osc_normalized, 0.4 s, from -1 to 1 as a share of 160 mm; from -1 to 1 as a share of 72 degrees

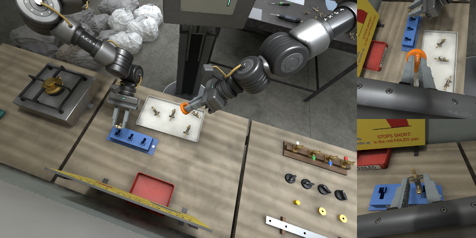R 563 -324 936, 85 -19 -49, -15 -98 11, 28. L 541 -56 1081, 6 -67 -74, -93 24 -29, 10. Base. Camera 822 -107 1562, -43 3 -90, -5 100 5

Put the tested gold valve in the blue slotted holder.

[0.012, -0.073, -0.046, 0.041, -0.094, -0.048, 1.00, 0.000, 0.000, 0.000, 0.000, 0.000, 0.000, 1.00, 0.000, 0.000, 0.000]
